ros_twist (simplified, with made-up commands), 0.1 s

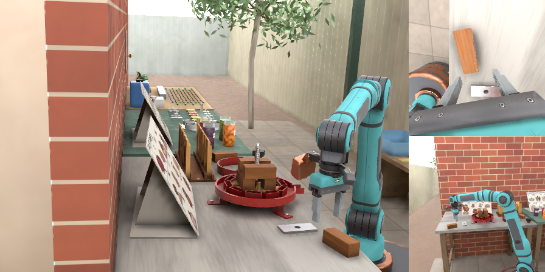R 543 564 84, 0 -1 -100, 95 30 0, 68. Camera 1168 1721 594, -22 -95 -23, -98 22 4

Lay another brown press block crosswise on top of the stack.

twist: {linear: {x: -0.032, y: 0.023, z: -0.023}, angular: {x: 0.00, y: 0.00, z: -0.08}}
gripper: {position: 0.068}
